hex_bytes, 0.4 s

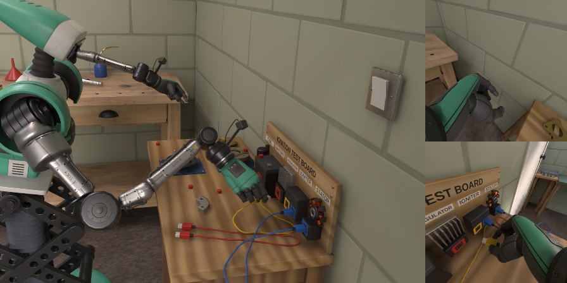R 148 533 961, 47 85 23, 48 -2 -88, 4, tips 15 33 124, 17 59 125, 6 45 63, -10 42 56, -22 41 51. L -112 456 1670, 67 71 -22, -31 0 -95, 15, tips 14 -26 124, 15 -68 125, 7 -43 74, -10 -41 66, -22 -39 60. Base. Camera 598, 1 36 93, 100 -3 0

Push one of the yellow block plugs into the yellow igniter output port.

8798C79035F57F9B3FFFF80B7EA80D7FE81380E8008008007FA80D7F7800800800800800800800800800D78800800800800800800800800800800800800800800800800800800
